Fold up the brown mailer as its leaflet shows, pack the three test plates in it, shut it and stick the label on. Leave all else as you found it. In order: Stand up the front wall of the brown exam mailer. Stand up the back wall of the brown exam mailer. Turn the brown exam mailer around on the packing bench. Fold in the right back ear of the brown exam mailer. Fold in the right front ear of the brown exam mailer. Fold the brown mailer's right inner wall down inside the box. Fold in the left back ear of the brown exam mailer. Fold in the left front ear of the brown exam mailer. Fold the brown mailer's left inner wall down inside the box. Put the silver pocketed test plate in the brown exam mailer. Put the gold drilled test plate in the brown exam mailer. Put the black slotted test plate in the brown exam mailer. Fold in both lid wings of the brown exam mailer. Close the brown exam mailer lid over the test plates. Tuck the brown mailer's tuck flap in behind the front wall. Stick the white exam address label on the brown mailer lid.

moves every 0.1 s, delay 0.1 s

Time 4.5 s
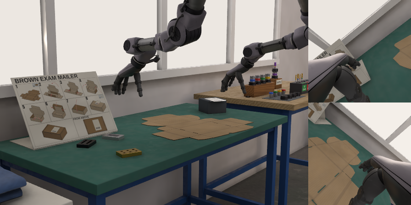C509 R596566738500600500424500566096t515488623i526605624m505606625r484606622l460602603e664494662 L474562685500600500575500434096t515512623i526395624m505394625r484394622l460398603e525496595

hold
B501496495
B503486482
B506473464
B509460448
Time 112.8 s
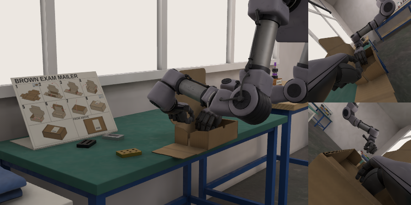C509 R554601655461587470451453427015t516532624i522562625m505562626r488562622l468564609e639553635 L528585608515592536464539415000t532422594i526390621m505460564r489462559l473464555e567542509

L526515441510476498500
Rt499486502 L521521450511477498500
Rt500487502 L514533461512481498500
L508543471513484499500
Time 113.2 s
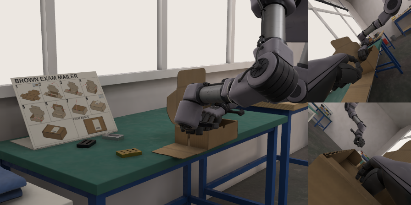C509 R554601654461587470451453427016t514531624i522562625m505562626r488562622l468564609e639553635 L537593587503586552494552415000t532422594i526390621m505460564r489462559l473464555e571522484

L505547480515486500500
Rt500487502 L503550487517487501500
L501549499517490502500
Rt500488502 L498543510515492502500
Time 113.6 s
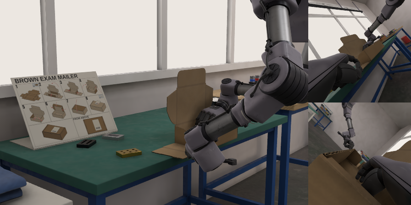C509 R554601654461587471451453426015t515531624i522562625m505562626r488562622l468564609e639553635 L538612580491572569509569429000t532422594i526390621m505460564r489462559l473464555e580536496

L494531517510495501500
L492519518505497500500
L489509517502499500500
L489500515
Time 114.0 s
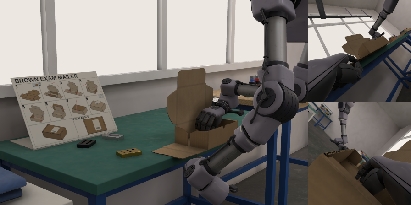C509 R554601655461587471451453426015t515532624i522562625m505562626r488562622l468564609e639553635 L535623587484562577512579440000t532422594i526390621m505460564r489462559l473464555e577546512

Rt501488503 L492487509
L496474503498501500500
L497467499497503499500
Rt500487502 L495463501496506499500
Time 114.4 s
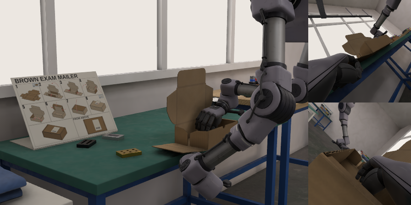C509 R554601655461587471451453426014t515533625i522562625m505562626r488562622l468564609e639553635 L532616591486563576512578438000t532422594i526392622m505460564r489462559l473464555e578542505

L493464505495509499500i500499500
L492465509493511500500i500498500
L492466512492513500500
L492468514492514500500i500496499
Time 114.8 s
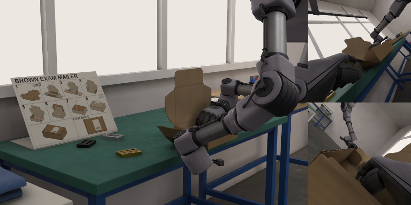C509 R554601655461587471451453426014t515532625i522562625m505562626r488562622l468564609e639553635 L529602593496570572503572430000t532422594i526393623m505460564r489462559l473464555e572535496

L493470518492515500500
Rt500487501 L494471522491516501500
L495474525490516502500i500496498
L495477528489516502500
